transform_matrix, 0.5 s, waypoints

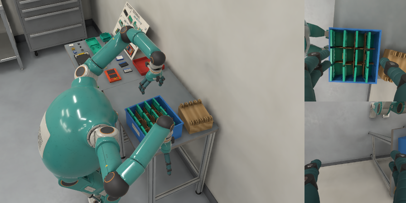R 299 -381 1042, -1 0 -100, 0 100 0, 126, tips 0 -75 146, 12 74 147, -12 74 147. L 392 34 1096, -5 24 -97, 98 17 -1, 94, tips 0 56 146, 12 -55 146, -12 -55 147. Base. Camera -25 -1134 2201, 24 67 -70, 94 -34 0
right matrix: -1.000 -0.002 -0.007 0.299 -0.002 1.000 0.004 -0.381 0.007 0.004 -1.000 1.042; gripper: 0.126; thumb: 0.000 -0.075 0.146; index: 0.012 0.074 0.147; middle: -0.012 0.074 0.147
left matrix: -0.165 0.985 -0.054 0.392 0.955 0.173 0.240 0.034 0.246 -0.011 -0.969 1.096; gripper: 0.094; thumb: 0.000 0.056 0.146; index: 0.012 -0.055 0.146; middle: -0.012 -0.055 0.147
base: 0.000 0.000 0.000

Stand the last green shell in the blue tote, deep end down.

right matrix: -1.000 -0.003 -0.007 0.299 -0.003 1.000 0.004 -0.381 0.007 0.004 -1.000 1.042
left matrix: -0.164 0.985 -0.061 0.389 0.955 0.174 0.239 0.030 0.246 -0.019 -0.969 1.104; gripper: 0.095; index: 0.012 -0.055 0.147
